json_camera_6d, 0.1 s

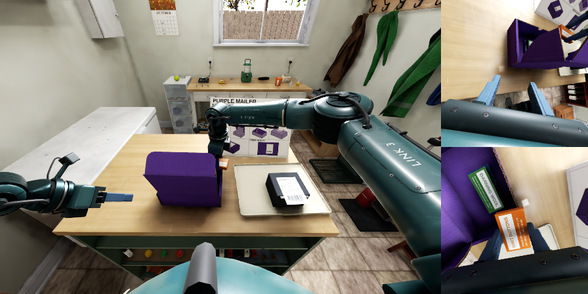R -9 59 595, 0 78 63, 21 -62 76, 48. L -289 146 427, 44 32 84, 90 -11 -43, 55. Base. Camera 538, 0 -78 -63
{"right": {"position": [-0.009, 0.059, 0.595], "rotation": [-0.978, -0.131, 0.161, 0.207, -0.618, 0.758], "gripper": 0.048}, "left": {"position": [-0.289, 0.146, 0.427], "rotation": [0.044, -0.942, 0.332, 0.895, -0.110, -0.432], "gripper": 0.055}, "base": [0.000, 0.000, 0.000]}

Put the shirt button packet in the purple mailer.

{"right": {"position": [-0.070, 0.066, 0.580], "rotation": [-0.999, -0.028, 0.033, 0.043, -0.631, 0.775], "gripper": 0.038}, "left": {"position": [-0.289, 0.146, 0.427], "rotation": [0.044, -0.943, 0.331, 0.895, -0.110, -0.432], "gripper": 0.055}, "base": [0.000, 0.000, 0.000]}
